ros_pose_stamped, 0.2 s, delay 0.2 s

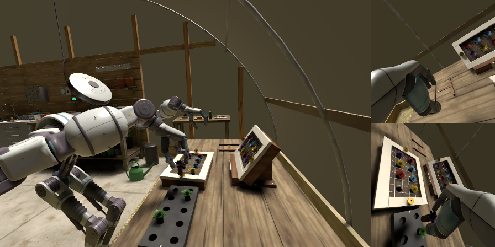R 763 -271 163, 24 -25 -94, 72 69 0, 24, tips 22 27 153, 22 89 154, 8 55 85. L 775 332 196, 33 6 -94, -93 -16 -34, 50, tips 21 -23 154, 33 -93 154, 9 -93 154. Base. Camera 950 -925 445, -22 96 -18, 98 21 -6
right_pose: {position: {x: 0.7627, y: -0.2711, z: 0.1629}, orientation: {x: 0.388, y: 0.905, z: -0.070, w: 0.161}}
right_gripper: {position: 0.0241}
right_thumb: {thumb_x: 0.0218, thumb_y: 0.0274, thumb_z: 0.1531}
right_index: {index_x: 0.0225, index_y: 0.0889, index_z: 0.1543}
right_middle: {middle_x: 0.0085, middle_y: 0.0549, middle_z: 0.0854}
left_pose: {position: {x: 0.7747, y: 0.3320, z: 0.1962}, orientation: {x: -0.754, y: 0.634, z: -0.112, w: 0.131}}
left_gripper: {position: 0.0501}
left_thumb: {thumb_x: 0.0209, thumb_y: -0.0228, thumb_z: 0.1535}
left_index: {index_x: 0.0334, index_y: -0.0934, index_z: 0.1544}
left_middle: {middle_x: 0.0091, middle_y: -0.0931, middle_z: 0.1545}
base: {forward: 0.0000, left: 0.0000, turn_left: 0.000}

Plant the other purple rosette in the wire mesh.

right_pose: {position: {x: 0.7344, y: -0.1788, z: 0.1590}, orientation: {x: 0.396, y: 0.902, z: -0.069, w: 0.160}}
right_gripper: {position: 0.0090}
right_thumb: {thumb_x: 0.0221, thumb_y: 0.0305, thumb_z: 0.1526}
right_index: {index_x: 0.0228, index_y: 0.0861, index_z: 0.1539}
right_middle: {middle_x: 0.0085, middle_y: 0.0550, middle_z: 0.0854}
left_pose: {position: {x: 0.7744, y: 0.3319, z: 0.1967}, orientation: {x: -0.754, y: 0.634, z: -0.112, w: 0.131}}
left_gripper: {position: 0.0503}
left_thumb: {thumb_x: 0.0211, thumb_y: -0.0226, thumb_z: 0.1536}
left_index: {index_x: 0.0333, index_y: -0.0935, index_z: 0.1543}
left_middle: {middle_x: 0.0090, middle_y: -0.0937, middle_z: 0.1544}
